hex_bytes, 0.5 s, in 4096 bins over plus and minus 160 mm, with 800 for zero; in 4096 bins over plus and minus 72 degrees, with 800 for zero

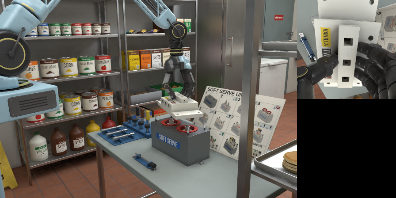R 128 260 1159, 4 100 1, 96 -4 27, 28, tips 0 -26 176, 30 25 178, 0 25 178, -30 25 179. Base. Camera 527, -1 23 97, 100 3 0

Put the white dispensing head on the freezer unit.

6D87928C67FD813641EA0800800800800800800800800800800800800800800800
